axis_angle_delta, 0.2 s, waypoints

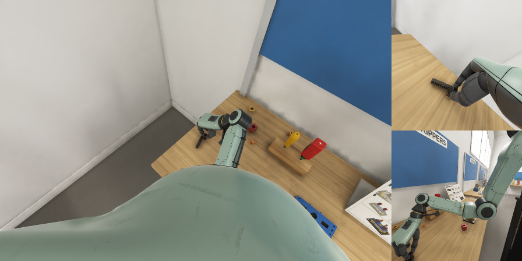R 566 82 48, 3 6 -100, 35 93 7, 2, tips 19 39 148, 22 66 150, 8 53 78, -13 50 71. Base. Camera 96 16 887, 49 12 -86, 24 -97 0

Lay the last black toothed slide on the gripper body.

position: -1.5 -1.5 3.0; rotation: 0.00 -0.03 -1.00 3.3; gripper: 0.0; thumb: 0.4 1.9 -0.6; index: 0.4 -1.8 -0.7; middle: 0.0 0.0 -0.2; ring: 0.0 0.1 -0.3
base: 0.0 0.0 0.0
